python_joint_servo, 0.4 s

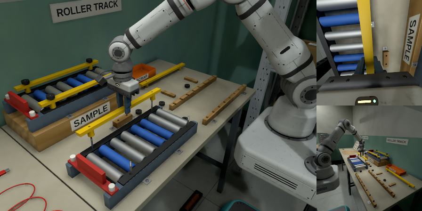R joints -37 38 90 0 52 -56, 535 354 139, 0 0 -100, 100 4 0, 24. Torso joints 539. Base. Camera -51 850 622, 55 -65 -52, -75 -66 2
arm.servo_j([-0.642, 0.666, 1.567, -0.003, 0.908, -0.969])
arm.gripper.move(0.024)
torso.move(0.539)
base.move(0.000, 0.000, 0.000)

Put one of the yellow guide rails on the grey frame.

arm.servo_j([-0.654, 0.643, 1.603, -0.042, 0.857, -0.932])
arm.gripper.move(0.014)
base.move(0.000, 0.000, 0.001)
